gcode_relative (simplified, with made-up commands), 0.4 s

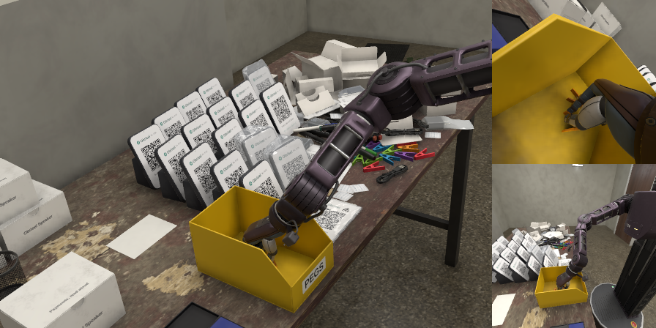R 519 129 779, 0 -1 -100, 96 26 0, 0, tips 12 30 104, 14 44 106, 6 37 56, -8 34 50, -18 34 46. Camera -38 801 1521, 56 -66 -50, -80 -60 -10

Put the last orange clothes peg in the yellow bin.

G91 G1 X0.0 Y0.0 Z0.0 A0.0 B0.0 C0.0 S7.6
M100 (thumb) -0.2 -2.6 0.1
M100 (index) -1.3 5.2 -0.2
M100 (middle) 0.0 0.0 5.4
M100 (ring) -0.9 -0.2 4.3
M100 (little) -0.3 -1.0 3.0
